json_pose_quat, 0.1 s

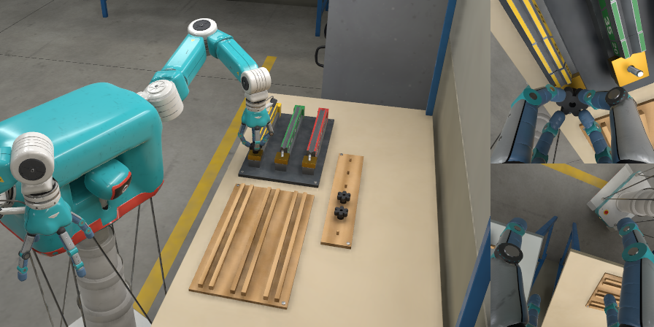R 375 -294 1145, 0 0 -100, 0 100 0, 126, tips 0 -73 123, 72 0 123, 0 72 123, -72 0 123. L 222 485 948, 0 1 -100, 70 71 1, 27, tips 0 19 121, 20 0 122, 0 -22 122, -20 0 123. Base. Camera 1140 -657 1871, -53 63 -56, 77 64 0
{"right": {"position": [0.375, -0.294, 1.145], "rotation": [0.000, 0.000, 1.000, -0.002], "gripper": 0.126, "thumb": [0.000, -0.073, 0.123], "index": [0.072, 0.000, 0.123], "middle": [0.000, 0.072, 0.123], "ring": [-0.072, 0.000, 0.123]}, "left": {"position": [0.222, 0.485, 0.948], "rotation": [0.002, -0.378, -0.926, -0.004], "gripper": 0.027, "thumb": [0.000, 0.019, 0.121], "index": [0.020, 0.000, 0.122], "middle": [0.000, -0.022, 0.122], "ring": [-0.020, 0.000, 0.123]}, "base": [0.000, 0.000, 0.000]}

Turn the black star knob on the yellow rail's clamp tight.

{"left": {"position": [0.222, 0.485, 0.947], "rotation": [0.003, -0.576, -0.817, 0.002], "gripper": 0.012, "thumb": [0.000, 0.005, 0.114], "index": [-0.003, 0.000, 0.109], "middle": [0.000, 0.001, 0.110], "ring": [0.003, 0.000, 0.109]}}
